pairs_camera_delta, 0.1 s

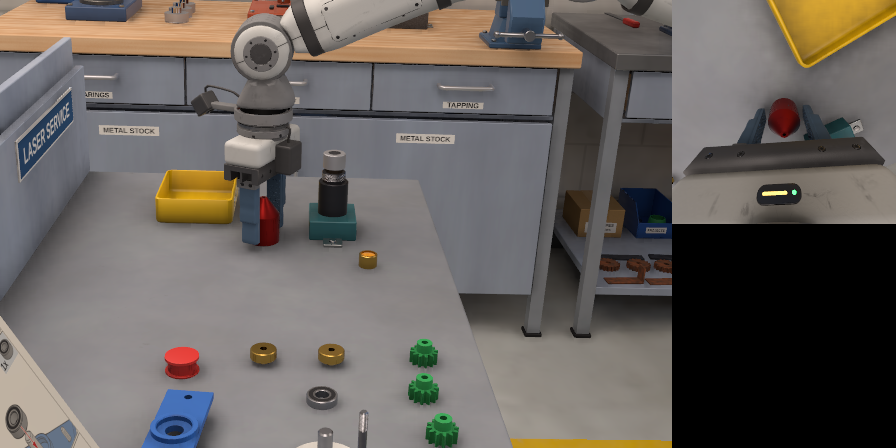R -91 1 1166, -3 93 37, 41 -33 85, 53. Camera 453, 4 -93 -37

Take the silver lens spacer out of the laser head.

position x=+0 y=-5 z=-2 rotation rx=+0.0 ry=+0.0 rz=-0.1
